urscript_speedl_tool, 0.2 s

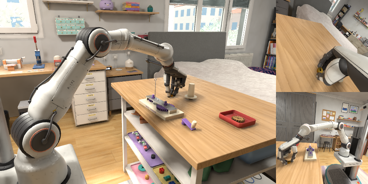R 204 372 1093, 0 100 -1, 67 1 74, 18, tips 21 44 177, 34 84 178, 9 83 178, -14 57 85, -30 57 77. Base. Camera 393, 0 32 95, 100 0 0

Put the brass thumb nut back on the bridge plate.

speedl(in_tool([-0.004, 0.001, -0.044, 0.00, 0.00, 0.00]), a=5)
rq_move(249)
set_thumb([0.000, 0.000, 0.000])
set_index([0.000, 0.000, 0.000])
set_middle([0.000, 0.000, 0.000])
set_ring([0.000, 0.000, -0.006])
set_little([0.001, 0.001, -0.005])
set_base([0.000, 0.000, 0.00])
